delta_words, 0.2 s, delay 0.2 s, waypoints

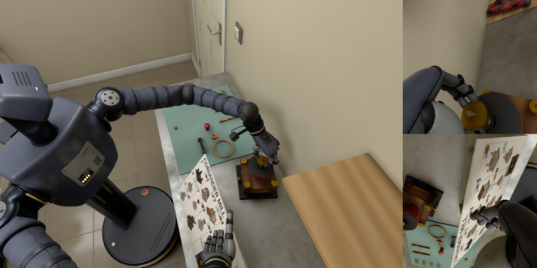R 26 645 146, 17 24 96, -10 97 -23, 96, tips 15 -12 123, 21 106 124, 4 106 125, -13 107 122, -28 104 102. L 187 803 426, 0 100 -3, -72 2 69, 35, tips 14 -21 124, 23 -71 125, 6 -71 125, -10 -43 56, -22 -42 51. Base. Camera 1019, -6 82 57, 100 7 0

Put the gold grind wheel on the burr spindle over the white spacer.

R away 1 ccw 1t500500500r500500500 L down 11 near 1 tipaway 0 close 14t502482496i499509498m500508497r500500500l501501501 B500500500
